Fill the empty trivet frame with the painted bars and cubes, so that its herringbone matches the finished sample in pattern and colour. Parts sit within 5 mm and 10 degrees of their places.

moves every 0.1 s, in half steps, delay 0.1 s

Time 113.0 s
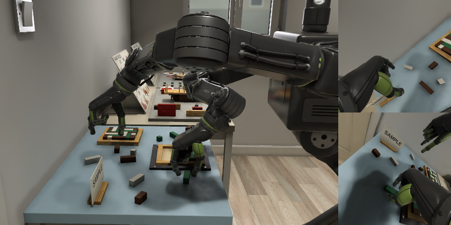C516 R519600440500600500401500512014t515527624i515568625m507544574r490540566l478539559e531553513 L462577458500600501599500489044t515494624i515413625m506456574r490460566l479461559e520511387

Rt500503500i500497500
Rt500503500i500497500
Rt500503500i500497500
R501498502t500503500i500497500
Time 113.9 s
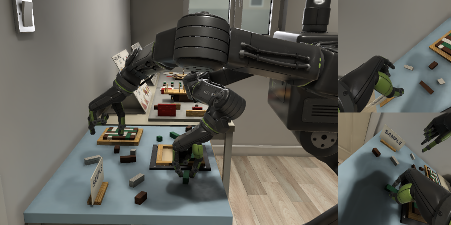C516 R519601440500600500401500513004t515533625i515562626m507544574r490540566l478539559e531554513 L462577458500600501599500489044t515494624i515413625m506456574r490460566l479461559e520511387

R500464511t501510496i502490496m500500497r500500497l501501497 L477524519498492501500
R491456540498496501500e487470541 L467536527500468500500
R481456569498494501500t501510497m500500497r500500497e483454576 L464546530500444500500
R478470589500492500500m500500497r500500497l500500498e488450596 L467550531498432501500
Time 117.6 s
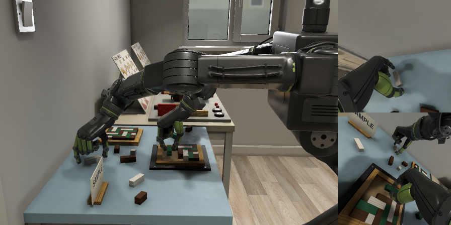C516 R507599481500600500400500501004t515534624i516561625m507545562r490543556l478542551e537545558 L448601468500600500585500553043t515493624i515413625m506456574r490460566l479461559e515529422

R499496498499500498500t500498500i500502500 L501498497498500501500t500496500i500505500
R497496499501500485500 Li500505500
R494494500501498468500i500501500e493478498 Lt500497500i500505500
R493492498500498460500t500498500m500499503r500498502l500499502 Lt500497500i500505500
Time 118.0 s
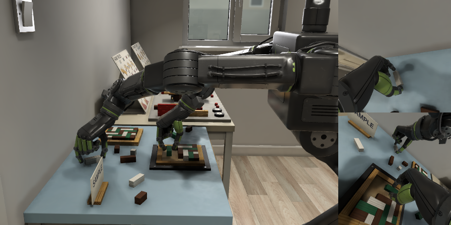C516 R507599481505600500400505501007t515532624i516563625m507545562r490543556l478542551e537545558 L448601467500600499585500553033t515487624i515420625m506456574r490460566l479461559e515529423

R497492497499500462500t500497500i500501500m500498507r500499504l500499503 Lt500496500i500505500
R508494497499500475500t500497500m499499508r500498507l501498505 Lt500496500i500505500
R517496500i499501500m499500507l501499503 Lt500498500i500502500
R524496502t500499500m499500505r500500504 Lt500494499i500506499m500500498r500500498l500500499
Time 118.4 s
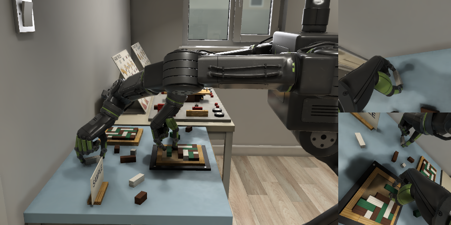C516 R507598481531595500405531500009t515530624i516564625m507543568r490542560l478541554e535541556 L448601467500600499585500553029t515485625i515424626m506456574r490460566l479461559e515529423

R523498504m500500502r500500502l500500502 Lt501489498i501511498m500500497r500500497l501500497
R518500504m500500502r500500502 Lm500500497
R514500503r500500502 Lt500487498i501512498m500500497r500500497
R510498503r500500502l500500501 Lm500500497r500500497l501500498
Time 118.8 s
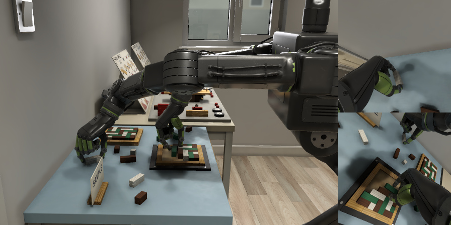C516 R511598482531595500405531500010t515529624i515565625m506543573r490541564l478540557e536542558 L448601467500600499585500553028t515484624i515425625m506456572r490460564l479461557e515529423

R507498502m500500501r500499501 Lm500500497l500500498
R500498500r500499501l501500501 Lt501488499m500500497r500500497l500500498
R495498498i500499500 Lm500500497l500500498
R495498498
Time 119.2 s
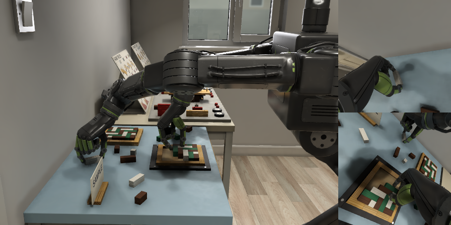C516 R513598482531595500405531500011t515529624i515566625m506543574r490540566l478540558e537542558 L448601467500600499585500553027t515483624i515425625m506456568r490460561l479460555e515529423

Rl500499501 Lm500500497r500499497l500499498
hold
hold
R503478503501498502500t500487500i500513500 L509476501t501488498m500499498r500499499l500499499
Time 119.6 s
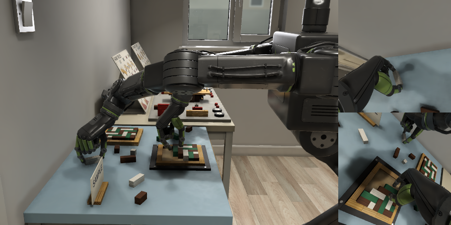C516 R512598482531595500405531500010t515529624i515565625m506543574r490540566l478540559e536542558 L448601467500600499585500553028t515483625i515425625m506456565r490459558l479460553e515529423

R506460515499494503500t500485500i500514500 L519456506500494500500
R515458548498480507500 L550450514500480500500
R525470580500462511500 L582460525500466500500i502513498r499499499
R530482600497448514500e588480612 L602472533500454500500
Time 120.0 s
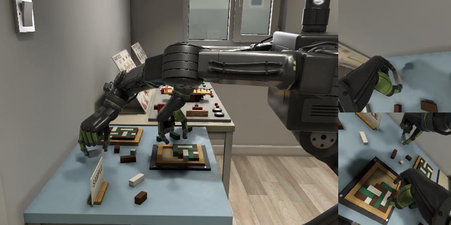C516 R513592487528596502404529493030t515516624i515578625m506543574r490540566l478539559e539539564 L453595469500600499581500559028t515483624i515425625m506455563r490458557l478459551e515524422

R532492603495442515500e614484618 L606484533500448500500
R532496603493438515500e634486608 L608492533499444498500e509516541
R531498602491436516500e645486592 L607498531499442498500e504544539
R529502596490440514500e638486568 L601502527499446498500e507556531
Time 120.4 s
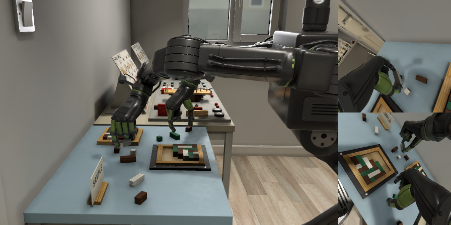C516 R519590509515599507413517454032t515514624i515579625m506543574r490540566l478539559e562535588 L475590476499600500554501584028t515483624i516426625m506455563r490458556l478459551e516523428

R524502589492446512500e622484547 L594500523500450500500e507532536
R522506582491452510500 L587500523499456498500e510502539
R519512574490458508500 L581500523499462498500e510484539
R517518562494468507500 L569502519499470498500e509488531
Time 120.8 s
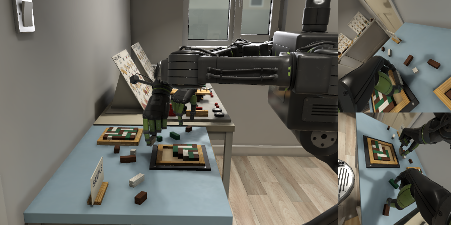C516 R523591529504600503438505422033t515514624i515579625m506543574r490540566l478539559e589532599 L495590482499600499520501598028t515483624i516426625m506455563r490458556l478459551e517529435

R513522546496478506500 L555504516502478499500e507498519
R509522524499486503500 L537510508502488499500e504510511
R505520509500494500500 L518514502499496498500e504508511
R502512499 L504512499e503506509
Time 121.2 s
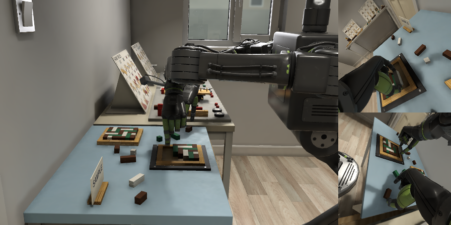C516 R526595539500600499452499412033t515514624i515579625m506543574r490540566l478539559e597532601 L507592485499600500504500600028t515483624i516426625m506455563r490458556l478459551e519528439

hold
hold
hold
R503504501500498500500 L502510499502496499500
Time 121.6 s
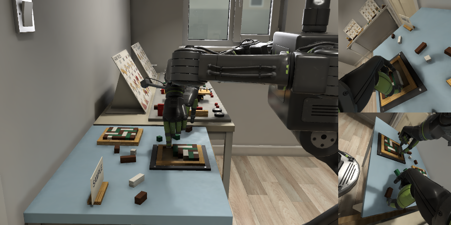C516 R526597539500600499453499412033t515514624i515579625m506543574r490540566l478539559e597532601 L507594485500600499504501600028t515483624i516426625m506455563r490458556l478459551e519529440

R506512504 L503520501503494501500e502526506
R505516502 L503520501e503530508
R502514499 L504514500e503522508
R501510497 L507510502500500500500
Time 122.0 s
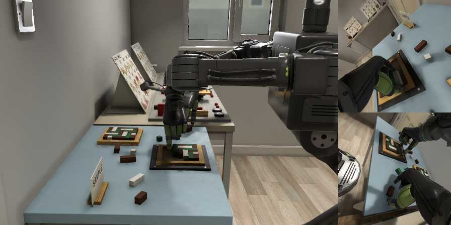C516 R526600540500600499453499412033t515514624i515579625m506543574r490540566l478539559e598532601 L507597486500600500501500600028t515483624i516426625m506455563r490458556l478459551e519533440

L510504503
R502500499 L507500502
hold
hold
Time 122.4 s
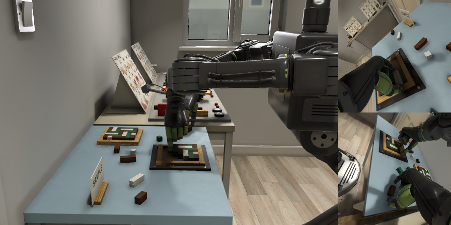C516 R526601540500600499453499412033t515514624i515579625m506543574r490540566l478539559e597533601 L508599487500600500501500600028t515483624i516425626m506455563r490458556l478459551e519534441

hold
Rt500506500i500495500 Lt501494499i500506499
L502496499t500501500i500501500
Ri500495500 Lt500502500i500498500
R501496497502500499500t500504500i500495500 Lt500504500i501496500
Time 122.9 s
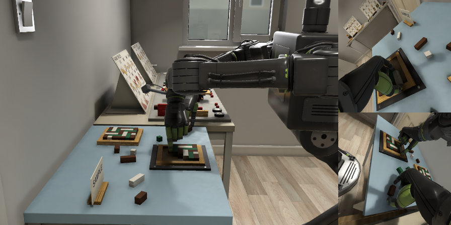C516 R526602540500600499453499412027t515518624i515576625m506543574r490540566l478539559e597533601 L508599487500600500501500600029t515483624i515424626m506455563r490458556l478459551e520534441

Ri500495500 Lt500506500i500494500m500501503r500501502l500501502
Rt500503500i500495500 Lt500504500i500494500m500501507r501503503l500501504
Rt500503500i500495500 Li499497500m500502507r500501506l500501503
Rt500503500i500495500 Lm500501507r500501504l501501505
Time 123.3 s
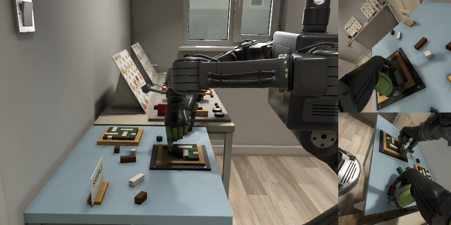C516 R526601540501600500453500412021t515521624i515571625m506543574r490540566l478539559e597533601 L508598487500600500501500600037t515489624i516418626m506456566r490459558l478459553e520534441

Rt500503500i500495500 Lm500500505r500500503l501501504
Rt500499500i500499500 Lm500499504r500500502l501501504
Rt500503500i500496499r500500499 Lr500500502
Rt500508499i501492498m500500497r500500497l501500498 Lr500500502
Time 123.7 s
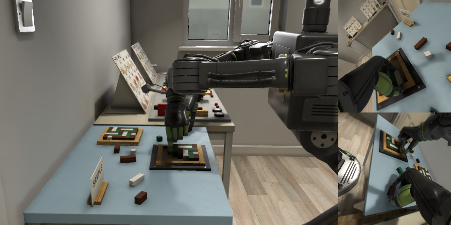C516 R526601540501600500453500412018t515523624i515567626m506543574r490540566l478539559e597533601 L508598487500600500501500600037t515489624i515417626m506457573r490460563l479461558e520534441

Rt501512498i501489497 L500496496t500494500i500505500r500500503
Rm500500497r500500497l501501497 L498480490500504500500t500498500i500501500
R501496497t501512497i502488497m500500497r500500497l501501497 L493464481500512500500t500494500i500506500m500500499r500499500l500500499e492464484
R500478494m500500497 L483468459500536500500i500505500m500500501r500499500l500500501e484460457
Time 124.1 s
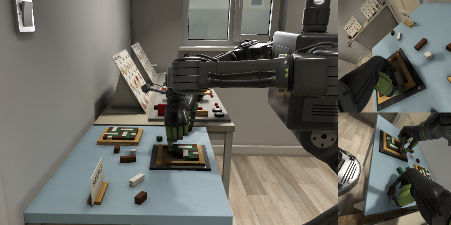C516 R526601540501600500453500412016t515524624i515566625m506543572r490540564l479539558e597533601 L508598486500600500501500600034t515487624i515420626m506456574r490460565l479461559e519533440

R496460482500498500500m500500497r500500497l500500498 L473484438500562500500e477470427
R483454453500490500500i501488497m500500497r500501497l500500498 L471494432500574500500t500496500i500506500m500500501r500500501l500500501e483450419
R467458423500482500500 L473496438500574500500e491434429
R460470408500478500500m500500497r500501497l500501498 L475498443500574500500t500496500e496442427
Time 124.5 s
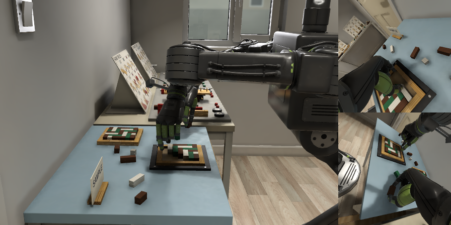C516 R525596538501600500455500411015t515524624i516566625m506543568r490540560l479540555e594533600 L504593477500600500534500594027t515483624i515425626m506456575r490459566l479461560e515524426

R457484405500474500500 L476498447500574500500t500499500i500503499e499464417
R460494402500472500500 L479500448500574500500t500494499i501507498m500500498r500500499l501500498e504478407
R459496400501472502500m500501498r500501499l500501498 L479496448500574500500t500498500i499500500m500500499r500501500l501500500e510486394
R460496404501472502500 L480496446500574500500t499499500i499498500
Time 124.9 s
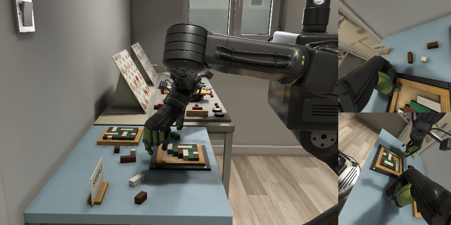C516 R515591516501600500474500404015t515524624i515566625m506543565r490541557l478541552e571536593 L497593464500600500583500556020t516479624i516431625m506456574r490459566l479461560e515515408

R462496408498474501500 L480498446500574500500m500500501
R465498417498480501500m500501499r500501499e427506440 L478498446500574500500i500499500
R469500428500484500500 L475498445500574500500r500499500
R477502443501488502500 L474500441502572499500
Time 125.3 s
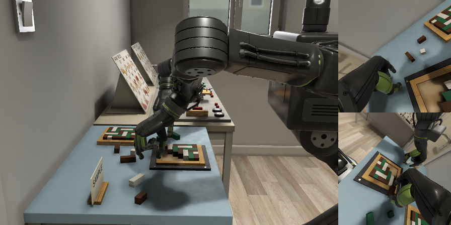C516 R507591496501600500492500400016t515524624i515566625m506545563r490542556l478542551e552538579 L492593452500600499600500504020t515477624i515429625m506456574r490460566l479461560e521512384

R484506457499492503500 L476502441502570499500e559514401
R491510476498496501500 L476504447501560502500e552522421
R497512492500498500500 L481508456501546502500e538522448
R501508502 L488512474500526500500e519522472
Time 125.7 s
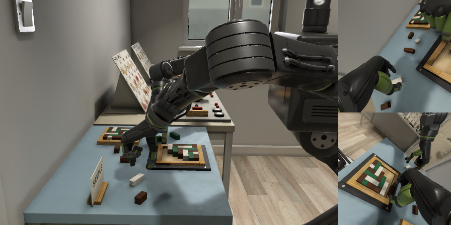C516 R503593486501600500499500400016t515524624i515566625m506545563r490542556l478542551e545540571 L487594440500600500589499455020t515477624i515429625m506456574r490460566l479461560e533514363

L497514491e505524490
L500508500
hold
L503498501
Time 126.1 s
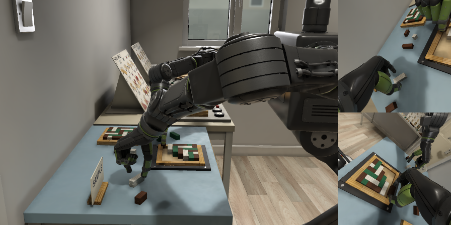C516 R503594486500600500500500400016t515524624i515566625m506545563r490542556l478542551e544540571 L485597436501600500584499445020t515477624i515429625m506456574r490460566l479461560e536518359

hold
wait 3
L501498504
hold
hold
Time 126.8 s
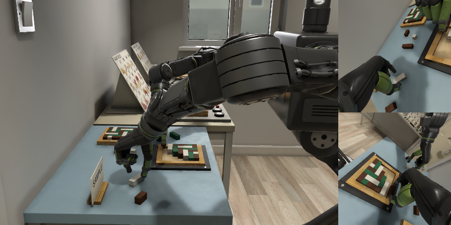C516 R503594486500600500500500400016t515524624i515566625m506545563r490542556l478542551e544540571 L485597437501600500584499445020t515477624i515429625m506456574r490460566l479461560e535518359

hold
R503506501
R503512503
R503512503
R503508501
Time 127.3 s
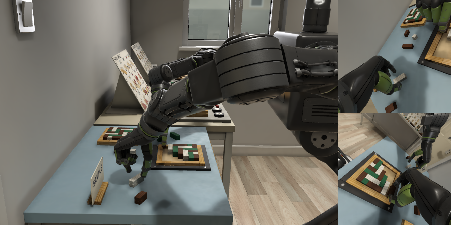C516 R503595487500600500500500400016t515524624i515566625m506545563r490542556l478542551e545541571 L485597437501600500584499445020t515477624i515429625m506456574r490460566l479461560e535518359

R509506501
R513502500
R509504501
R504508500
